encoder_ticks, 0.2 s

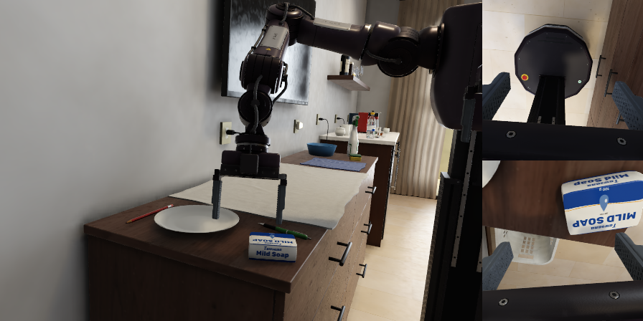R joints -28 107 -1 105 -41 6 94, 445 -448 880, 26 9 -96, -32 95 0, 110. L joints 134 7 -105 121 -59 32 -153, 305 -38 1055, 0 0 -100, 0 -100 0, 110. Torso joints 738. Camera 1005 -195 1083, -89 -43 -16, -44 90 5
1727,3264,2035,3239,1579,2119,3119,110,3569,2128,854,3421,1380,2416,307,110,738

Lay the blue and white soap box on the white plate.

1726,3264,2036,3238,1580,2119,3118,110,3569,2128,854,3421,1380,2416,307,110,738
